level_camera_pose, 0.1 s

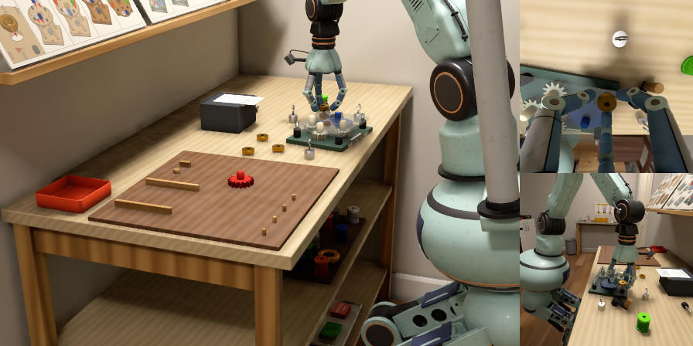R 157 492 1777, 1 100 0, 76 -1 64, 36, tips 0 -26 146, 23 13 147, -23 13 146. Base. Camera 554, 0 36 93, 100 1 0
R539623694501600500576499564036t500500500i500500500m500500500 B500500500

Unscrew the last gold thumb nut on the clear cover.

R539623694501600500598499519036m501499500
